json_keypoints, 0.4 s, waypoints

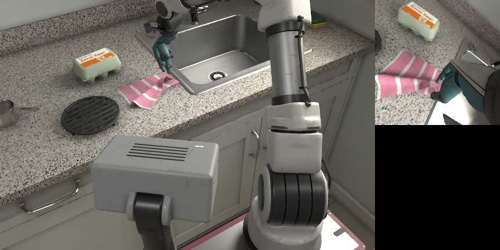R 901 -132 975, -35 1 -94, 94 2 -34, 16, tips 15 25 124, 15 68 125, 6 43 71, -10 40 65. Camera -6 271 1625, 65 -34 -68, -49 -87 -4
{"arm": {"points": [942.7, -133.1, 1087.9, 884.6, -132.7, 981.4, 917.9, -131.9, 969.1], "thumb": [15.0, 25.4, 124.4], "index": [15.3, 68.4, 125.4], "middle": [6.3, 43.4, 70.9], "ring": [-10.1, 40.2, 65.5]}}

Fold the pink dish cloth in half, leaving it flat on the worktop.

{"arm": {"points": [834.2, -83.7, 1112.4, 810.4, -90.4, 993.5, 845.8, -79.1, 991.6], "thumb": [15.2, 24.6, 124.3], "index": [15.1, 69.9, 125.3], "middle": [6.0, 43.2, 73.6], "ring": [-10.0, 40.3, 65.8]}}
